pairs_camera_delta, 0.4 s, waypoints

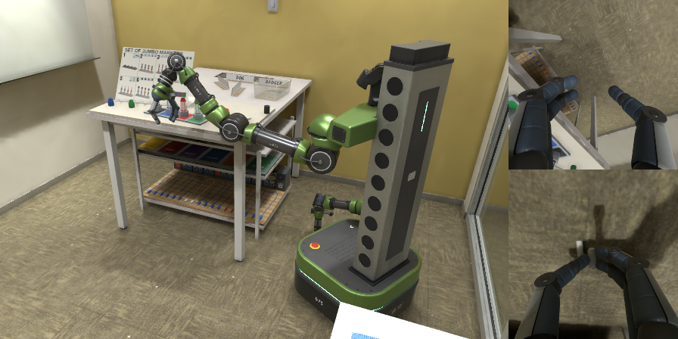R 374 349 2388, -1 90 44, -16 44 -89, 7, tips 0 -13 145, 12 11 147, -12 10 147. L -370 -208 1670, -2 89 45, -80 26 -54, 44, tips 0 31 145, 12 -30 146, -12 -30 146. Base. Camera 1437, 2 -89 -45

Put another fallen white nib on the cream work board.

R: position x=+46 y=-155 z=+9 rotation rx=+0.4 ry=+6.7 rz=+3.6 grip=-7 thumb thumb_x=+0 thumb_y=+5 thumb_z=-3 index index_x=+0 index_y=-4 index_z=-2 middle middle_x=+0 middle_y=-5 middle_z=-2 | L: position x=+0 y=+0 z=+0 grip=-1 thumb thumb_x=+0 thumb_y=+0 thumb_z=+0 index index_x=+0 index_y=+1 index_z=+0 middle middle_x=+0 middle_y=+0 middle_z=+0 | base forward=+0 left=+0 turn_left=+0.0
